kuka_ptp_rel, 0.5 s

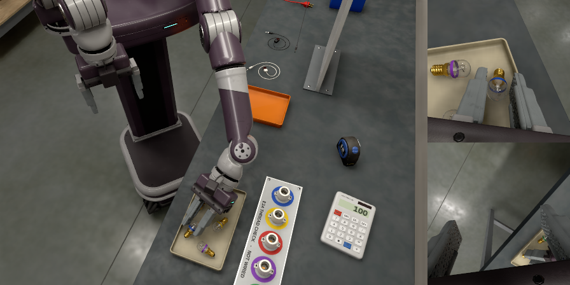R joints -8 -2 35 101 0 45 8, 387 -145 246, 0 0 -100, 0 100 0, 94. L joints -12 84 17 29 73 42 69, 654 -83 31, 30 -72 -62, -93 -38 -1, 29. Torso joints 742. Camera 930 -154 779, -52 24 -82, 42 91 0

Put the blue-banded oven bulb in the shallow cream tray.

R: PTP_REL {A1 -0.03, A2 -0.16, A3 0.04, A4 0.17, A5 -0.01, A6 -0.08, A7 0.04}
L: PTP_REL {A1 0.84, A2 -10.58, A3 6.49, A4 6.05, A5 1.75, A6 0.05, A7 -3.11}
L: GRIP(28.2)
